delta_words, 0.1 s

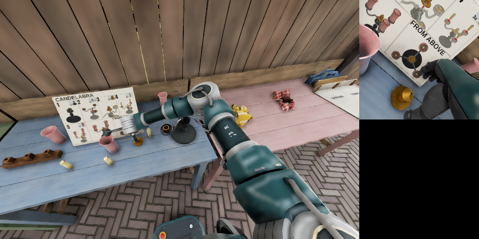R -262 578 413, -1 100 0, -40 0 92, 81, tips 15 -1 124, 21 95 126, 4 95 126, -13 95 122, -28 94 107. Base. Camera 660, 0 74 68, 100 0 0

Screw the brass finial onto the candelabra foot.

R right 1 down 2 tipaway 0t500500500m500501500r500500500l500501500 B500500500
